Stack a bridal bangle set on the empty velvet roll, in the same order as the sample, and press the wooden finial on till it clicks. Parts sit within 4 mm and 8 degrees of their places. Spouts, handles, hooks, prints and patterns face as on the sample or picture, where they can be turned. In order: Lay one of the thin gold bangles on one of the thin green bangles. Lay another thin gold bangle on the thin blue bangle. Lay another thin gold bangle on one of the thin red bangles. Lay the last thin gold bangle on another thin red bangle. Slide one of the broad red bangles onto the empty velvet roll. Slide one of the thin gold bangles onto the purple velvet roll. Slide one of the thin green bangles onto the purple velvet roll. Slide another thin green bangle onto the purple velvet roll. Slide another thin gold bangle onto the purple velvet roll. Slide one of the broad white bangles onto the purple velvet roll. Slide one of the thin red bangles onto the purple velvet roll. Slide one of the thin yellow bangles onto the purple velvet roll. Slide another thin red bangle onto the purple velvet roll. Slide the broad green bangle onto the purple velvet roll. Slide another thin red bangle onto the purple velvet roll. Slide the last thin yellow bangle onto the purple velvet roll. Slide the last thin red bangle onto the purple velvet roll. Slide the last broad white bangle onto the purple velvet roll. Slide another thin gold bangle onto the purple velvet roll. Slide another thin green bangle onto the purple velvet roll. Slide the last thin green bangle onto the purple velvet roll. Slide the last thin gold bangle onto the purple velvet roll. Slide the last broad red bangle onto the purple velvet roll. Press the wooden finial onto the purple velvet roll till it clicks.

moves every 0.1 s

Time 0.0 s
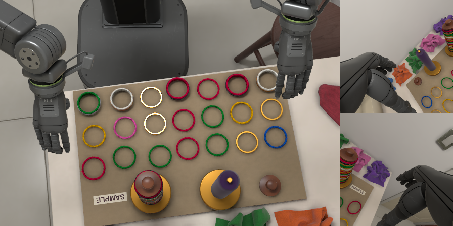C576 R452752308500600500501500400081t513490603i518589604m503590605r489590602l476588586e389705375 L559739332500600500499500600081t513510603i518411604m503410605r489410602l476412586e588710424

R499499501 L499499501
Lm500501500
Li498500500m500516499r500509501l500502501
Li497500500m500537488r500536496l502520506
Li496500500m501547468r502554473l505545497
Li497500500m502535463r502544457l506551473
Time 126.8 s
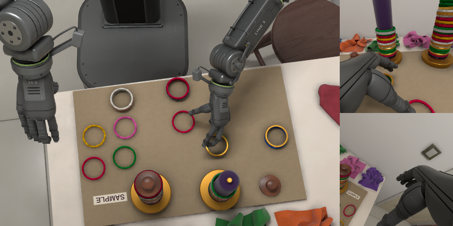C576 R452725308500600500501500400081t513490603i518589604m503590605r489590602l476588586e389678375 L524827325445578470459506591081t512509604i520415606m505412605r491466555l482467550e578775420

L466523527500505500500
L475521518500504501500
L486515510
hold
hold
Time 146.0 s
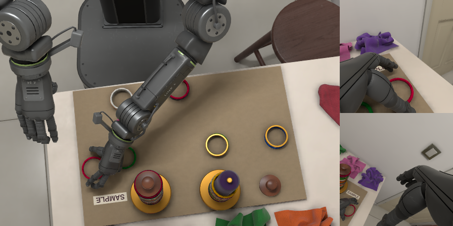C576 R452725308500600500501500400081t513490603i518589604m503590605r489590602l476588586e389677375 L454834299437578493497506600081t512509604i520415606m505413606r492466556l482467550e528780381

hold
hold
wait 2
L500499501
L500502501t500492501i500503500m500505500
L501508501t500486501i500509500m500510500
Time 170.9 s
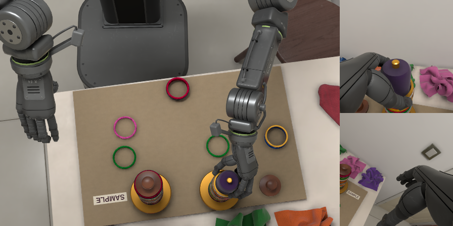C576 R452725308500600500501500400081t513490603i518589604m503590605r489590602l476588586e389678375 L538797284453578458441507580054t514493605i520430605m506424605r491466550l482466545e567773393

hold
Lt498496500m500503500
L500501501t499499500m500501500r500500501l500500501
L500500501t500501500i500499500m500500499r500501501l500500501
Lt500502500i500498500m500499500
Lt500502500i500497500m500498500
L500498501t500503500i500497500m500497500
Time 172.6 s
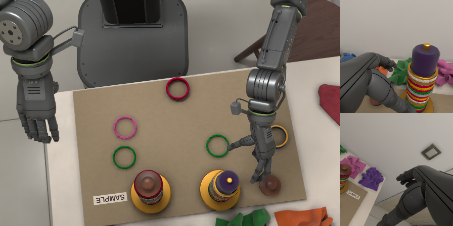C576 R452725308500600500501500400081t513490603i518589604m503590605r489590602l476588586e389677375 L549801297451578460443507582081t513508604i520413605m505412605r491466556l482467549e578770406

L498544529500509500500
L492548531500510500500
L486548532501511500500
L480546530501511500500
L476544527500510500500
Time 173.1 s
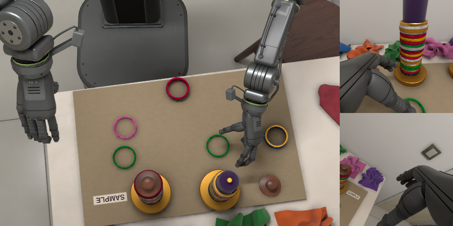C576 R452725308500600500501500400081t513490603i518589604m503590605r489590602l476588586e389677375 L544823311446578469457506590081t513508604i520413605m505412605r491466556l482467550e579772415

L476540519500508500500
L480533511500505500500
L488521505
hold
hold
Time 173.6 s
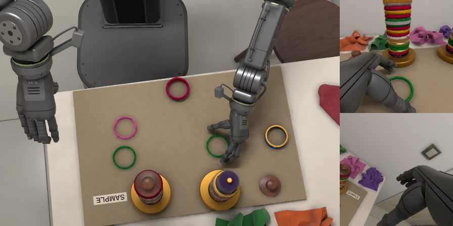C576 R452725308500600500501500400081t513490603i518589604m503590605r489590602l476588586e389677375 L538834314444578472463506593081t513508604i520413605m505412605r491466556l482467550e575777416

L499499501
hold
L499500501t499495501i500504501m500503500
L500505500t499489500i500510500m500509500
L501510498t500487500i500513500m500512500
Lt500489500i500511500m500512500
L500502499t500498500i500501500m500502500
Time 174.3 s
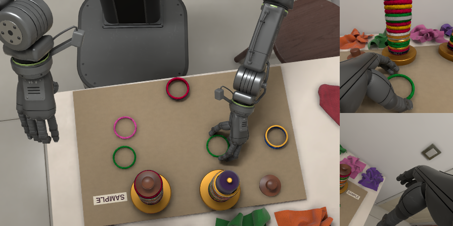C576 R452725308500600500501500400081t513490603i518589604m503590605r489590602l476588586e389677375 L538837314444578472463506593060t513497604i520426605m505423605r491466556l482467550e574777415

L500499501t499493500i500502500m500504500r500500498l501499499
Ll501500498
Lm500505500r500500497l501500498
Lt500494500i500502500m500506500l500500498
Lr500500498l500500498
L499499501t500493500i500502500r500500498
L499497501
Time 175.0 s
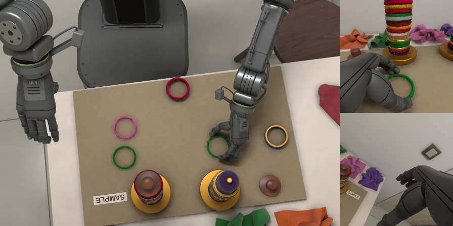C576 R452725308500600500501500400081t513490603i518589604m503590605r489590602l476588586e389677375 L538837314444578472463506593056t513495604i520429605m506423605r492466552l482467546e574777415

L499494501r500499498l500499499
L499483500
L500471498
L501456496500498500500e513488501
L501445494500496500500e514486500
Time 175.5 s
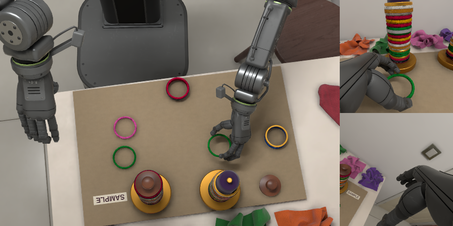C576 R452725308500600500501500400081t513490603i518589604m503590605r489590602l476588586e389677375 L539828313444578472462506592056t513495604i520430605m505423605r492465550l482466545e577775416

L501439493500494500500
L501437492500493500500
L501437492500493500500
L500437491499492500500
L500438489499492500500
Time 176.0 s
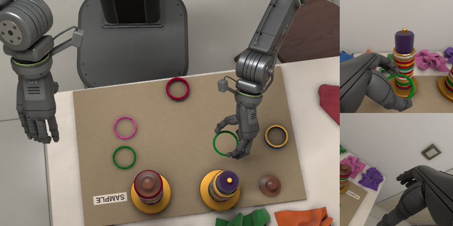C576 R452725308500600500501500400081t513490603i518589604m503590605r489590602l476588586e389678375 L540800309448578466452506588056t513495604i520430605m505423605r492465550l482466545e581770414

L500439485500492500500e501489477
L499445479500493501500e496490469
L497454473500494500500e490492465
L496471466500495500500
L495486462499496500500
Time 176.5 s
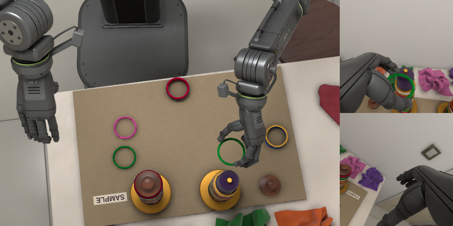C576 R452725308500600500501500400081t513490603i518589604m503590605r489590602l476588586e389677375 L539777298451578460443506582056t513495604i520430605m505423605r492465550l482466545e578766401

L496501462499497500500
L497508465
L498508478
L498504490500499500500
hold
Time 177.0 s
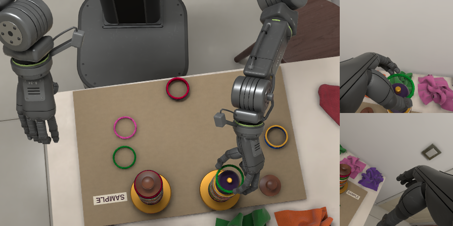C576 R452725308500600500501500400081t513490603i518589604m503590605r489590602l476588586e389677375 L538779284452578459441506580056t513495604i520430605m505423605r492465550l482466545e570767391

hold
hold
L500503501
L501506500
L501511500
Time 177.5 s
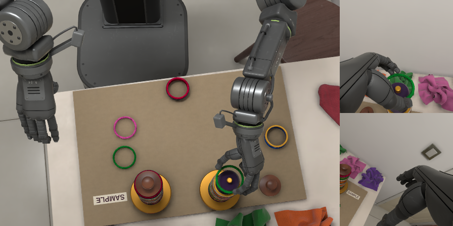C576 R452725308500600500501500400081t513490603i518589604m503590605r489590602l476588586e389677375 L538780284453578459440506580056t513495604i520430605m505423605r492465550l482466545e570767391

L500516501
L499522501
L499526501
L500528501
L500527501
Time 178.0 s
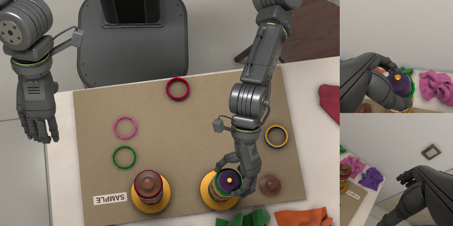C576 R452725308500600500501500400081t513490603i518589604m503590605r489590602l476588586e389677375 L539790284452578459440506580056t513495604i520430605m505423605r492465550l482466545e568770393

L499519502
hold
hold
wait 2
Lt499496500m499505500
L500499501t500499500m500502500
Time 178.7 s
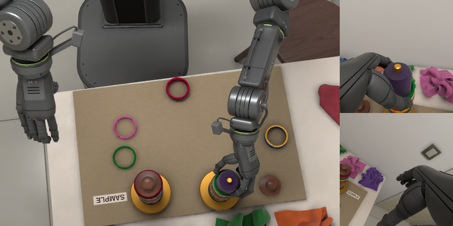C576 R452725308500600500501500400081t513490603i518589604m503590605r489590602l476588586e389677375 L539795284453578459440506580057t514495604i520430605m506422605r492465550l482466545e567772394

Lt500501500i500499500m500499500
Lt500501500i500498500m500499500
L500498501t500502500i500497500m500498500
L500496502t500503500i500497500m500498500
L501495503t500506500i500493500m500495500r500500501l500500501
L504495506t499511500i500487500m500490500r500500502
L512496512t499510500i500488500r500500503l500500502e513495510
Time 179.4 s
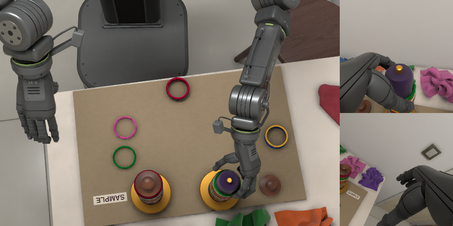C576 R452725308500600500501500400081t513490603i518589604m503590605r489590602l476588586e389677375 L539794285453578459440506580072t514502605i520420606m506416605r492465551l482466546e568772394

L520496519m499495500l500500502e520493517
L523496524m499501500e523492522
L520495527r500500502l500500501
L507494534l500500501
L493494540500501500500
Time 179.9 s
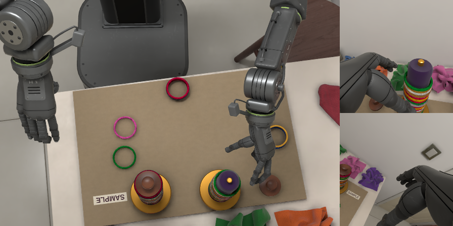C576 R452725308500600500501500400081t513490603i518589604m503590605r489590602l476588586e389678375 L548792295453578458440506580081t513508604i520414605m505413605r492465554l481466548e578769404

L477500543r500501501
L464507542500502500500
L454516536500502500500l501501501
L448523528500502500500
L446529519500502500500e473528503
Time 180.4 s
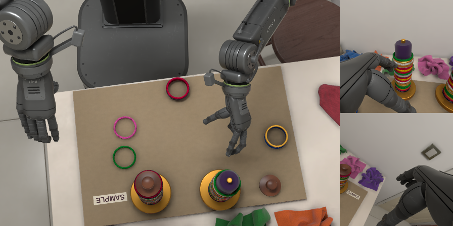C576 R452725308500600500501500400081t513490603i518589604m503590605r489590602l476588586e389678375 L532796312452578459442507581081t513508604i520414605m505413605r492466555l482467550e577775415

L445532512500502500500
L446534507500502500500
L446534503500502500500
L446534498500502500500
L446534495500502500500
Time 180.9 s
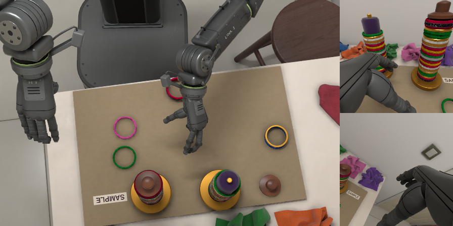C576 R452725308500600500501500400081t513490603i518589604m503590605r489590602l476588586e389678375 L508812315451578461444506583081t513508604i520414605m505413605r492466555l482467550e560788414

L446533492500502500500e455516486
L446533489500502500500e455512484
L447531486500502500500e453509481
L449531485500502500500e452506481
L457528485e457503482
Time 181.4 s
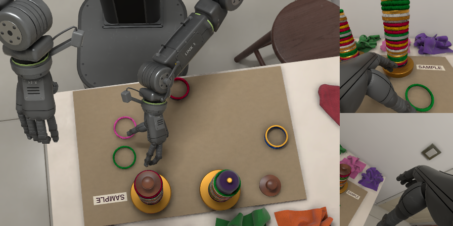C576 R452725308500600500501500400081t513490603i518589604m503590605r489590602l476588586e389678375 L484827309450578463447506584081t513508604i520414605m505413605r492466555l482467550e538794407

L467526488
L482517493
hold
L500501500
hold
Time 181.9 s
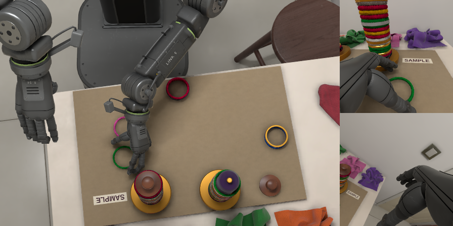C576 R452725308500600500501500400081t513490603i518589604m503590605r489590602l476588586e389678375 L475834306450578463447506585081t513508604i520414605m505413605r492466555l482467550e529794404

hold
hold
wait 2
L502499500
hold
hold
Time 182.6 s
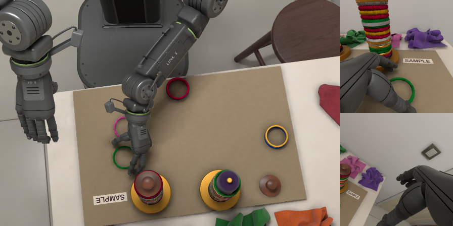C576 R452725308500600500501500400081t513490603i518589604m503590605r489590602l476588586e389678375 L475834306450578463447506585081t513508604i520414605m505413605r492466555l482467550e529794403

hold
L500506501t499495501i500502500m500503500
L500511502t499489501i500507500m500508500
Lt500486500i500510500m500512500
L500502501m500512500
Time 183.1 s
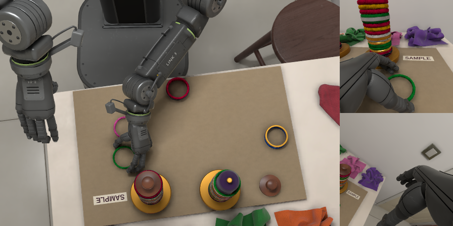C576 R452725308500600500501500400081t513490603i518589604m503590605r489590602l476588586e389678375 L475837306449578463447506585064t514499605i520423606m506421605r492466555l482467550e528794404

Lt499491500i500508499m500510500
L500500500i500501500m500505500
Lt499494500i500502500m500506500r500500498l500500498
L500500501t500493500m499505500
Lt500492500r500500497
Ll500500498
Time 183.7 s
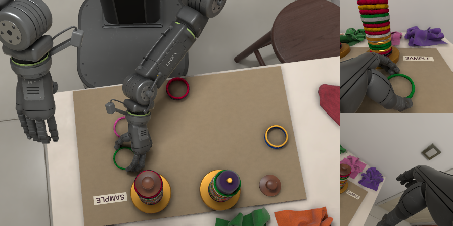C576 R452725308500600500501500400081t513490603i518589604m503590605r489590602l476588586e389678375 L475837306450578463447507585057t514495604i520427606m506424605r492466553l482467548e528794404

L500498501
L501494501i500501500m500506500r500500498l501499498
L505484502
L512473503
L525463504e530496501
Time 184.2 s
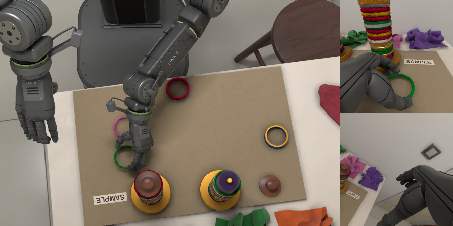C576 R452725308500600500501500400081t513490603i518589604m503590605r489590602l476588586e389678375 L477832306450578463447506585056t514494604i520428606m505423606r492466551l483466546e531794404

L537457503t499494500r500499499l500500499e538493500
L544453500500499501500e541489498
L545452496500498500500e538487495
L544450492500498500500e535484491
L542450490500498500500e532483488
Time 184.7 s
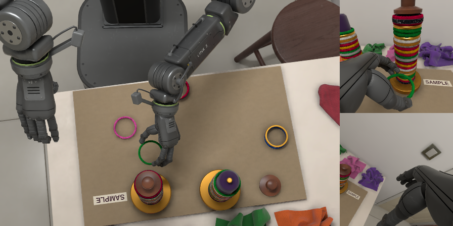C576 R452725308500600500502500400081t513490603i518589604m503590605r489590602l476588586e389678375 L495812305450578462445506583056t513494604i520428606m505423606r492466550l482466545e548789403

L541449487500498500500e529481486
L540449486500498500500e526479484
L540449484499498500500e523477483
L540450482499498500500e521476482
L541453479500498500500e519475481
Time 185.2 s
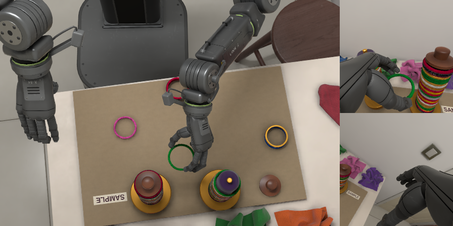C576 R452725308500600500501500400081t513490603i518589604m503590605r489590602l476588586e389677375 L514789298451578460443507582056t513494604i520428606m505423606r492466550l482466545e560780397

L542458477500498500500e517475481
L543469476500498500500
L543481476
L539496479
L534506484499499500500
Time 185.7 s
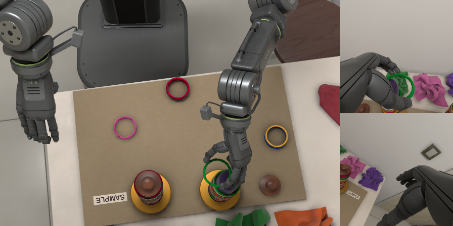C576 R452725308500600500501500400081t513490603i518589604m503590605r489590602l476588586e389678375 L533777287452578459441506581056t513494604i520428606m505423606r492466550l482466545e566771390

L522508492
hold
L502501500500499499500
hold
hold
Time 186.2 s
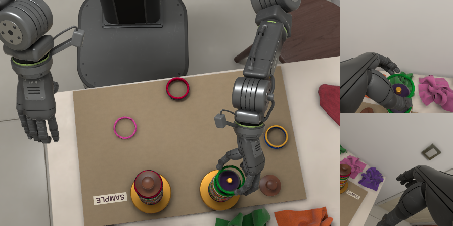C576 R452725308500600500501500400081t513490603i518589604m503590605r489590602l476588586e389678375 L539779284453578458440506580056t513494604i520428606m505423606r492466550l482466545e567770391

L499502501
L499505501
L499510501
L499515501
L499519501
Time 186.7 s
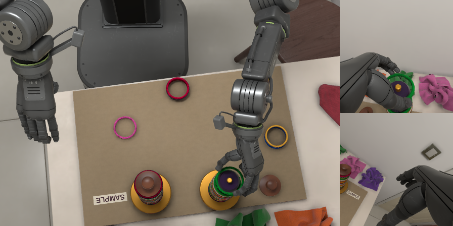C576 R452725308500600500501500400081t513490603i518589604m503590605r489590602l476588586e389678375 L539783284453578458440507580056t513494604i520428606m505423606r492466550l482466545e567771391

L499522501
L499523501
L499523501
L499517501
hold
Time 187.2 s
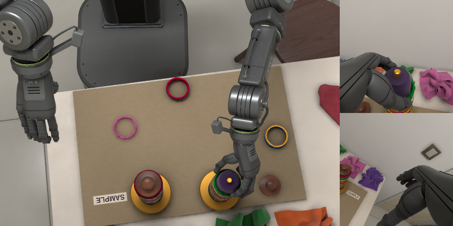C576 R452725308500600500501500400081t513490603i518589604m503590605r489590602l476588586e389678375 L538793284453578458440507580056t513494604i520428606m505424606r492466550l482466545e565774393

hold
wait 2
Lt500495500m499505499
L499500501t500498500m500502500
L499499501t500501500i500499500m500499500
Li500498500m500499500
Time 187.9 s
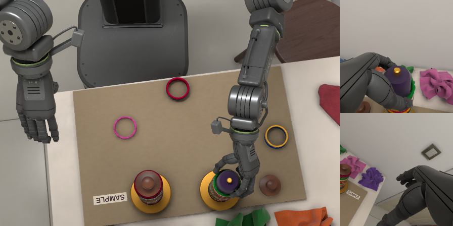C576 R452725308500600500501500400081t513490603i518589604m503590605r489590602l476588586e389678375 L538793284453578458440507580058t514495604i520428606m506422605r492466550l482466545e565774393

L500498501t500502500i500497500m500498500
L501497502t500503500i500497500m500498500
L502495504t500507500i500493500m500495500r500500501l500500501
L505495506t499511500i500488500m500490500r500500502l500501502
L513495513t499510499i500492500r500500503l500502502e514495510
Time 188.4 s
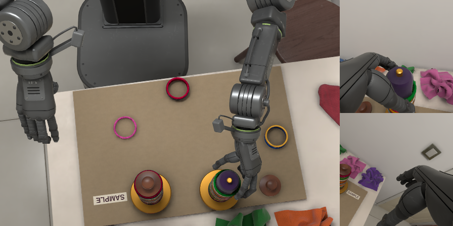C576 R452725308500600500501500400081t513490603i518589604m503590605r489590602l476588586e389678375 L540792285453578458440507580078t513505605i520416606m506414606r492466551l482467546e566774394

L522497521i500494499m500496500l500501502
L529501527500501500500
L531508529500502500500i500497499r500500502l500500501
L533522530500505500500l500500501
L533535531500507500500l500500501
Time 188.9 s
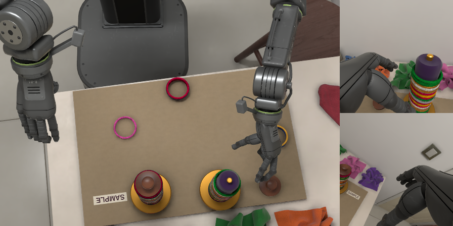C576 R452725308500600500501500400081t513490603i518589604m503590605r489590602l476588586e389678375 L553796297451578460443507582081t513508604i520415606m506412605r492466554l482468548e576771406

L534545531500509500500r500500501l500500501
L533548531501510500500l500500501
L534547532501510500500l500500502
L535545533500510500500
L538543534500509500500
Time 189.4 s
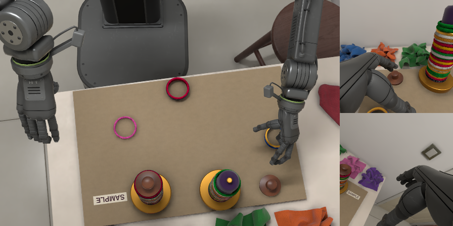C576 R452725308500600500501500400081t513490603i518589604m503590605r489590602l476588586e389678375 L568818311445578469457506590081t513509604i520415606m506412605r492466555l482468550e586764417

L538541532500507500500
L528537525500505500500
L514533516499504500500
L504521508
L500510504
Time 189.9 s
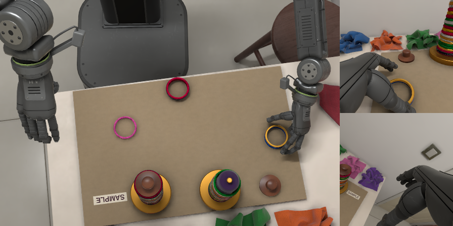C576 R452725308500600500501500400081t513490603i518589604m503590605r489590602l476588586e389678375 L578832319443577472463507593081t513509604i520415606m506412605r492466555l482468550e582770420

hold
hold
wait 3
L498498500
hold
L498498501
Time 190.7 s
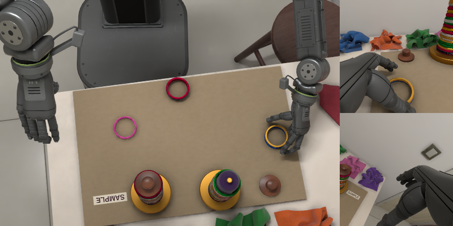C576 R452725308500600500501500400081t513490603i518589604m503590605r489590602l476588586e389678375 L578833320444578472463507593081t513509604i520415606m506412605r492466555l482468550e582771420

hold
hold
hold
L499505502t500494501i500501500m499502500
L500511503t500488501i500506500m499508500
Lt500486501i500509500m500511500
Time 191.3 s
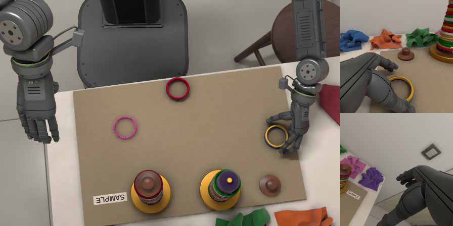C576 R452725308500600500501500400081t513490603i518589604m503590605r489590602l476588586e389678375 L578835320444578472463507593074t513503604i520418606m505415605r492466555l482468550e581772420

Lt500488500i500507499m500512500
Lt500496500i500508499m500511500
L499498501i500502500m500500499
Li500504500m500499500
Lt500495500i500499500m500501500
